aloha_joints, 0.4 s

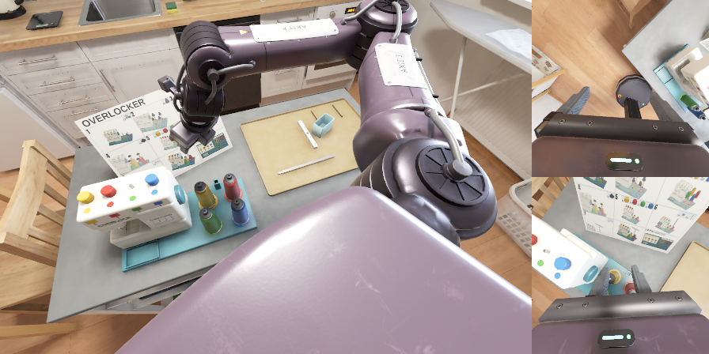R joints 97 56 -94 119 -71 -17 -42, 516 -172 283, 46 11 -88, 24 -97 0, 40. L joints -23 138 20 96 -74 43 138, 466 384 397, -4 0 -100, 29 -96 -1, 110. Torso joints 816. Base. Head -44 57. Camera 106 -48 713, 38 -38 -84, -70 -72 0
[-0.403, 2.413, 0.342, 1.684, -1.286, 0.746, 2.402, 1.00, 1.694, 0.969, -1.634, 2.080, -1.242, -0.297, -0.740, 0.36, 0.816, 0.000, 0.000, 0.000, -0.770, 1.000]

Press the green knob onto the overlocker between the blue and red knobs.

[-0.404, 2.413, 0.342, 1.683, -1.286, 0.746, 2.402, 1.00, 1.614, 1.252, -1.659, 2.182, -1.201, -0.399, -0.726, 0.36, 0.816, 0.000, 0.000, 0.000, -0.769, 1.000]
